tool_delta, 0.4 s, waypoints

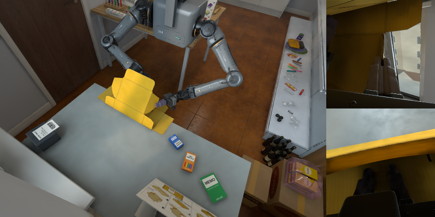R -168 914 727, -41 63 -66, -85 0 53, 30. L 10 841 682, -87 -6 -50, 48 -36 -80, 3. Base. Camera 1705, 5 79 61, 100 -6 0

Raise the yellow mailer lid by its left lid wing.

R493501502500498499500 L491513511514510498503 B500500500
